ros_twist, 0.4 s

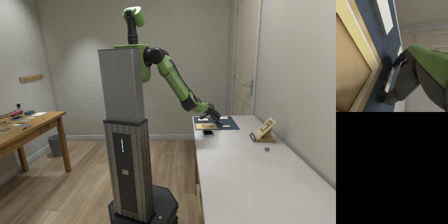R 464 -485 13, 24 -65 -73, 94 33 2, 50, tips 15 3 124, 15 91 125, 6 43 74, -10 41 66. Base. Camera -1149 -761 561, 88 40 -27, 40 -92 -4

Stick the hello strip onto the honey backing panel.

twist: {linear: {x: 0.000, y: 0.000, z: 0.000}, angular: {x: 0.00, y: 0.00, z: 0.00}}
gripper: {position: 0.038}
thumb: {thumb_x: 0.001, thumb_y: 0.017, thumb_z: 0.000}
index: {index_x: 0.000, index_y: -0.025, index_z: 0.000}
middle: {middle_x: 0.000, middle_y: 0.000, middle_z: -0.007}
ring: {ring_x: 0.000, ring_y: 0.000, ring_z: -0.007}
cmd_vel: {linear: {x: 0.000, y: 0.000}, angular: {z: 0.000}}
